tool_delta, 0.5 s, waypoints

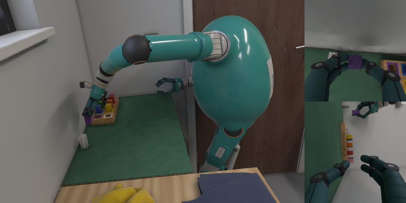R -9 526 1354, -95 -2 -30, 2 -100 0, 23, tips 0 -20 146, 12 19 147, -12 20 147. L -345 479 1012, -55 84 -3, -7 0 100, 23, tips 0 20 146, 12 -20 146, -12 -20 147. Base. Camera 1415, -4 41 91, 100 10 0

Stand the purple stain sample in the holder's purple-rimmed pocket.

R500500500500500500501t500499501i500500500m500500500 L486644503498500503485t500487495i500510497m500511496 B500500500
